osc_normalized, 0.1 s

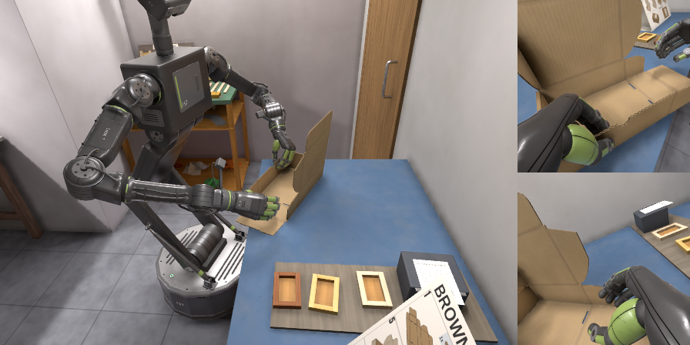R 478 -215 87, 11 85 -52, 99 -13 0, 39, tips 15 20 124, 21 75 125, 4 74 125, -13 74 121, -28 77 109. L 420 32 51, -15 -48 -87, -95 32 -1, 0, tips 16 -40 124, 22 -53 126, 4 -50 124, -13 -48 122, -27 -50 109. Base. Camera 801 -939 694, -36 76 -54, 92 39 -6

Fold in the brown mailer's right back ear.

[0.027, -0.018, -0.014, 0.018, -0.006, -0.007, 0.18, 0.000, 0.000, 0.000, 0.000, 0.000, 0.000, 0.000, 0.000, 0.000, 0.000, 0.000, 0.000, 0.000, 0.000, 0.000, 0.000, 0.000, 0.000, 0.000, 0.000, 0.000, 1.00, 0.000, 0.000, 0.000, -0.001, 0.008, -0.001, 0.000, 0.000, 0.000, 0.006, 0.006, 0.000, 0.000, 0.000, 0.000, 0.000, 0.000, 0.000]
